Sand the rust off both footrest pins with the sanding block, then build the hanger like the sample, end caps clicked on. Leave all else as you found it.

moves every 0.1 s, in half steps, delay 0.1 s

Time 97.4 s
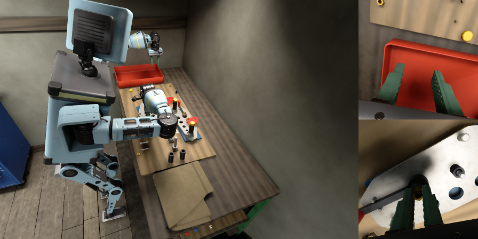C542 R469708479501600500486500599013e499654409 L465681616499600501405499468041e395639585

R500502500500616500500
R500502500500616500500
R500502500500614500500
R500502500500614500500
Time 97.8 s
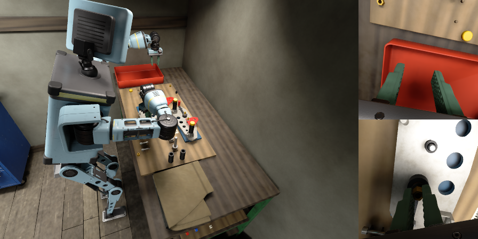C542 R469708479500600499575500566013e499656409 L465681616499600501405499468041e395639585

R500502500500614500500
R500502500500614500500
R501502502500616500500
R501502502500616500500
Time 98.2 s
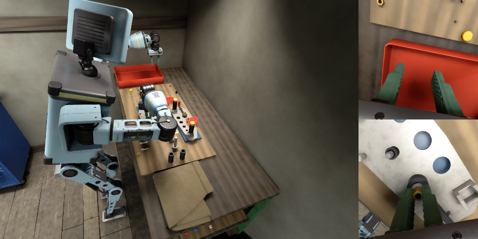C542 R469708479500600499599500485013e498659409 L465681616499600501405499468041e395639585

R501502502500614500500
R501502502500614500500
R501502502500614500500e499508498
R501502502500616500500
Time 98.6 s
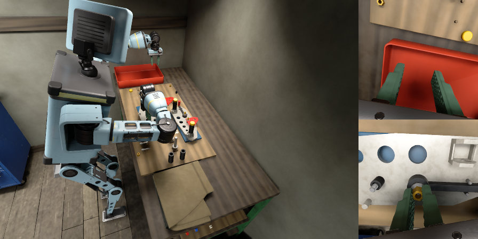C542 R469708479500600499552500415013e498662409 L465680616499600501405499468041e395639585

R501500502500616500500
R501500502500616500500
R501500502500614500500
R501500502500608500500
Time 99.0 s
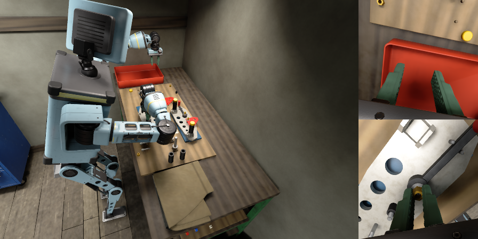C542 R469708479500600500467500406013e497665409 L465681616499600501405499468041e395639585

R501500502500576500500
R501500502500540500512
R501500502500518500500
hold
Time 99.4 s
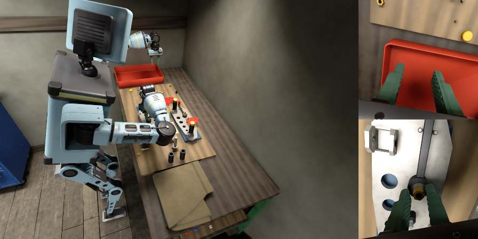C542 R469709479500600500427500432025e496668409 L465680616499600501405499468041e395639585

hold
R500500500500492500500
R500500500500462500500
R500500500500428500500
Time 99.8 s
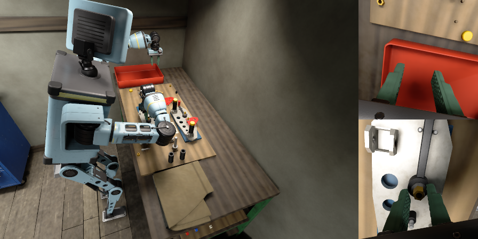C542 R469709480500600500427500431025e496668409 L465680616499600501405499468041e395639585

R500500500500404500500
R500500500500392500500
R502500499500388500500
R500498500500386500500
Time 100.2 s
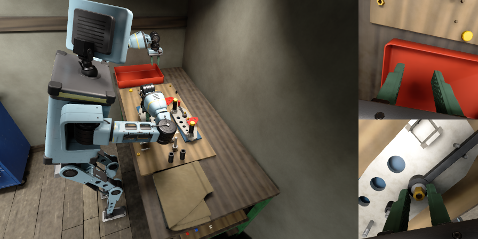C542 R469709480500600499497499400025e497665409 L465681616499600501405499468041e395639585

R499498498500384500500
R499500498500386500500
R500500500500386500500
R500500500500384500500
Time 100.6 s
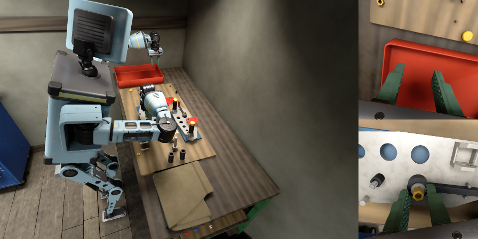C542 R469708479500600499575499434025e498661409 L465681616499600501405499468041e395639585

R500500500500386500500
R500500500501386502500
R500500500501386502500
R500500500502386499500
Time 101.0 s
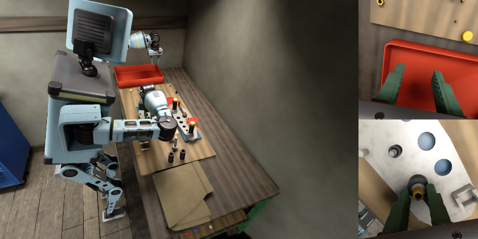C542 R469708479500600500599500515025e498659408 L465681616499600501405499468041e395639585

R500500500502386499500
R500500500500384500500
R500500500500386500500
R500500500500386500500
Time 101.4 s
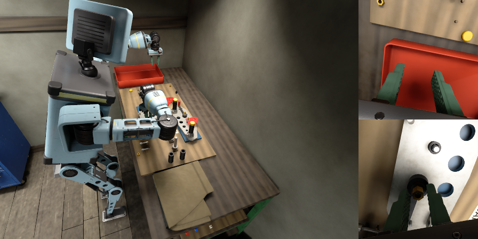C542 R469708479500600500561500579025e499656408 L465681616499600501405499468041e395639585

R500500500500384500500
R500500500500384500500
R500500500500386500500
R500500500500386500500
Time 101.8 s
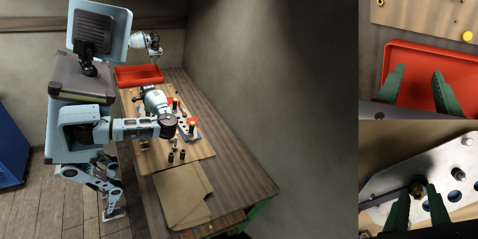C542 R469708479500600500467500594025e499654408 L465681616499600501405499468041e395639585

R500500500500386500500
R500500500500392500500
R500500500500424500500
R500500500500460500475
